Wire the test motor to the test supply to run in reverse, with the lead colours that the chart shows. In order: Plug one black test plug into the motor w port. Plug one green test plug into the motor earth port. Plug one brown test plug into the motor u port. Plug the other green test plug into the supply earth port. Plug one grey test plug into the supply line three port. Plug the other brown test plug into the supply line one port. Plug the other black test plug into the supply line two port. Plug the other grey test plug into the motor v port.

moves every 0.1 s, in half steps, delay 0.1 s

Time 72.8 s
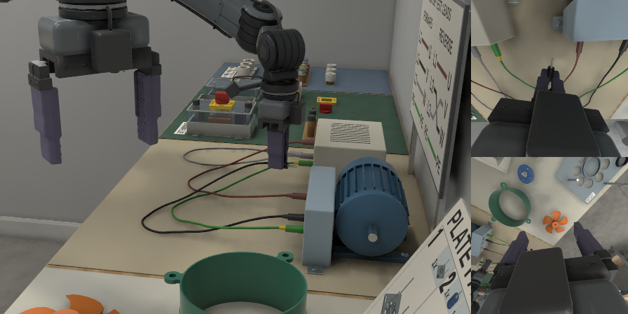C521 R466557401500600500419500442094e401522459 L521610530501600499464499407011e454519576

L522502599502486501500
L521500601502486501500
L522500599500486500500
L520502598500486500500
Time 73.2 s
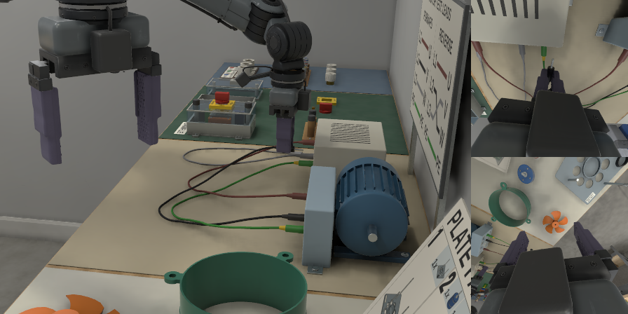C521 R466557401500600500419500442094e401522459 L526610553501600500474500403011e451518578

L520502594502488501500
L520506583502490501500
L519520556500492500500
L517534531
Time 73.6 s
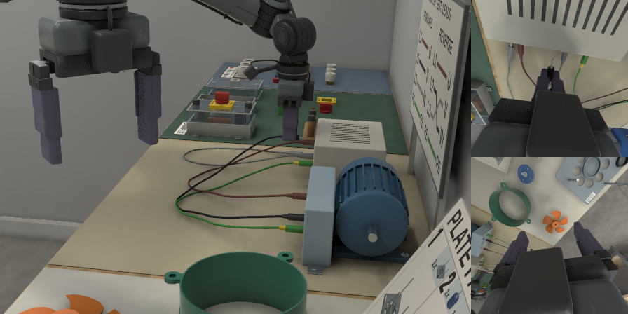C521 R466557401500600500419500442094e401522459 L530610570500600500482500402011e453518580

L511536514500498500500
L507528503
L504516500
hold
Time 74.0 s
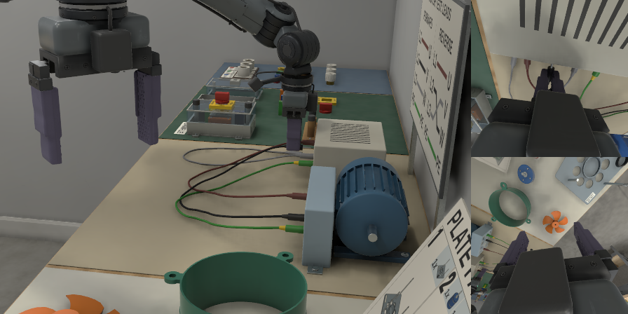C521 R466557401500600500419500442094e401522459 L533618575500600500484500401011e458518581

hold
hold
L505498498
L510498498
L514498498
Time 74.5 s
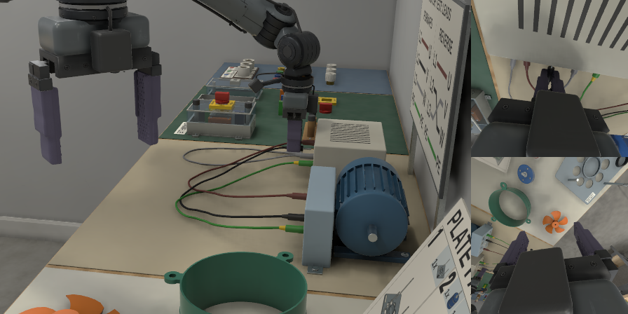C521 R466557401500600500419500442094e401522459 L533618574500600500484500401011e459518581

L519498497
L519498497
L523498497
L526496496
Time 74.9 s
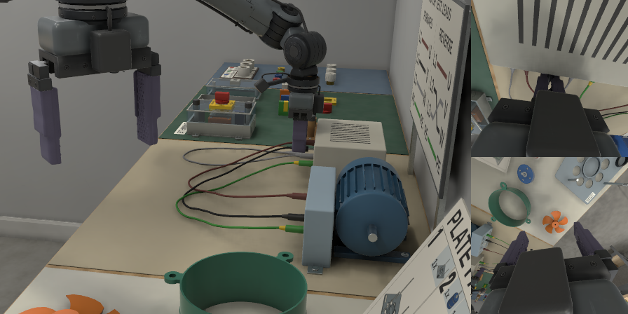C521 R466557401500600500419500442094e401522459 L536618574500600500484500401011e462518581

L526494496500500496500
L526492496
L533490495499500493500
L540488494498500490500
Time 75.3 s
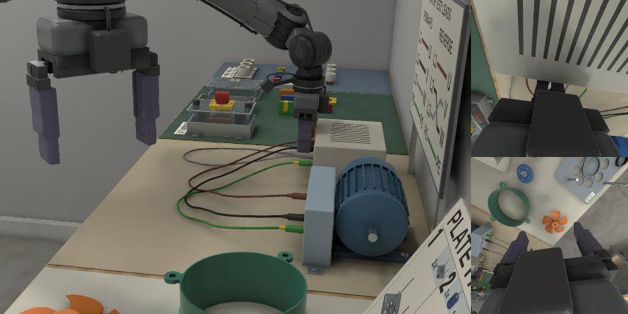C521 R466557401500600500419500442094e401522459 L538618574499600500484500401011e465519580

L538486493
L540484494
L537486495
L523490497499500493500
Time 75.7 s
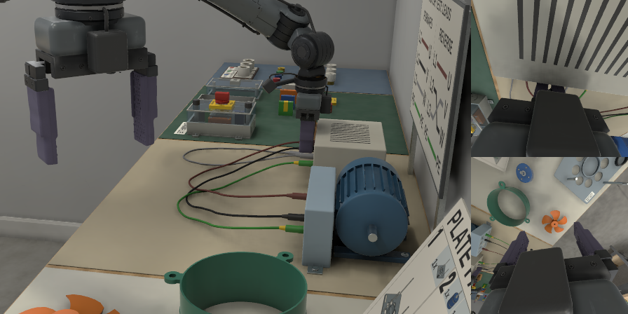C521 R465557401499600500419499442094e401522459 L539618574499600500484500401011e466519580

L507494499500500496500
L497498501499500497500
L493502501
L491502500500500500500
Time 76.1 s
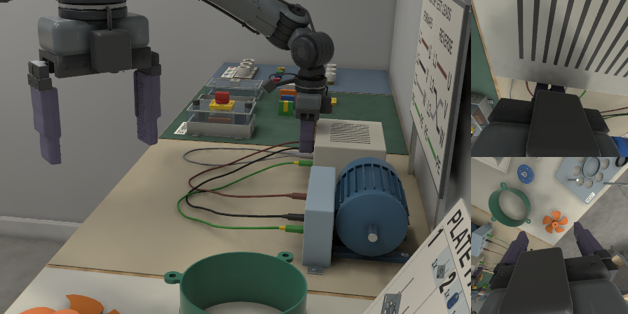C521 R466557401500600500419500442094e401522459 L539618574500600500484500401011e465518580

hold
hold
hold
R497498501 L497500501500500500500
hold
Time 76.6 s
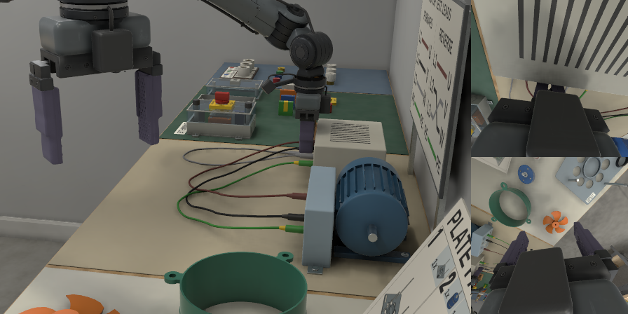C521 R466557401500600500419500442094e401522459 L539618574501600500484500401011e465518580

R500500500
hold
L500500500
hold
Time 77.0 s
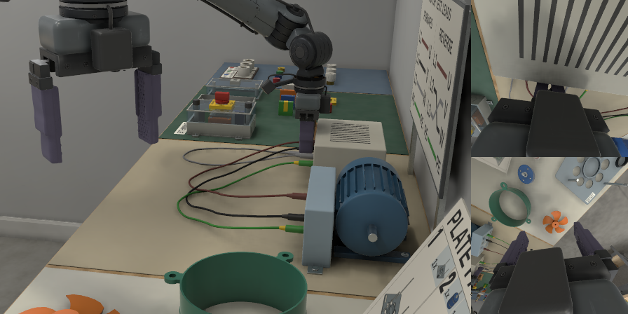C521 R466557401500600500419500442094e401522459 L539618574501600500484500401011e464518580

hold
hold
L500500500500500500512
hold
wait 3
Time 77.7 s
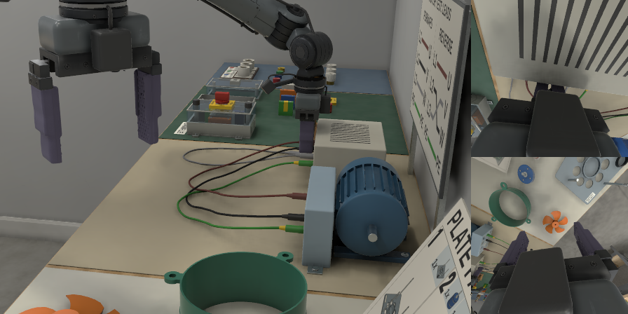C521 R466557401500600500419500442094e401522459 L539618574501600500484500401012e465518580

hold
L498498499
L496490500
L491480505
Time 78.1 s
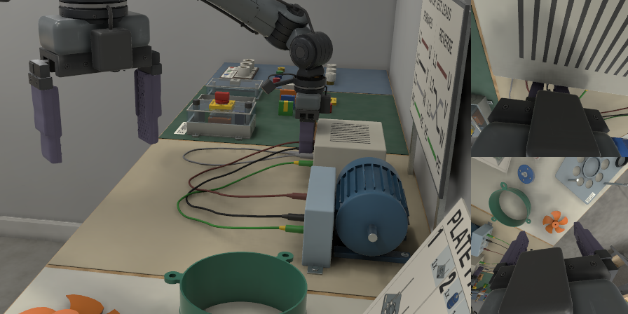C521 R466557401500600500419500442094e401522459 L539618573501600500484500401023e464518580

L491466516499504502500
L493460530499508502500
L493474556501514498500
L489494576501520498500
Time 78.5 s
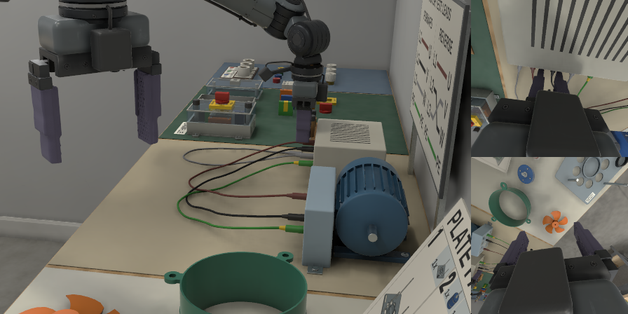C521 R466557401500600500419500442094e401522459 L538611577500600499481500402023e461518581

L489502576498520499500
L493502560498516499500
L493502541501510498500
L495502526501506498500
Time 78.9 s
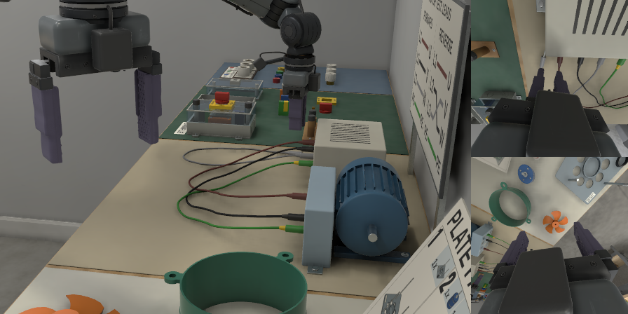C521 R466557401500600500419500442094e401522459 L535611592501600499468500405023e461514590

hold
L501500503
hold
hold
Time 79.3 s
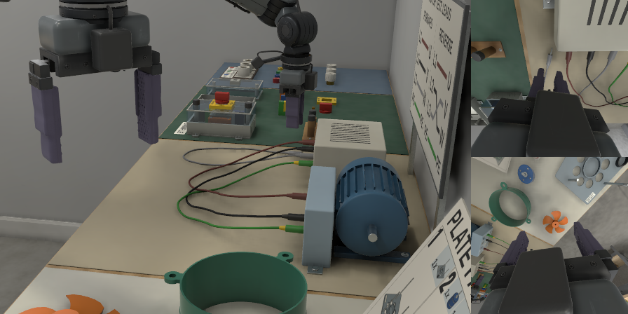C521 R466557401500600500419500442094e401522459 L535611596502600499465500406023e461513592

hold
L500510500
L500524500500502500500
L499540502500504500500
L501554503500504500500
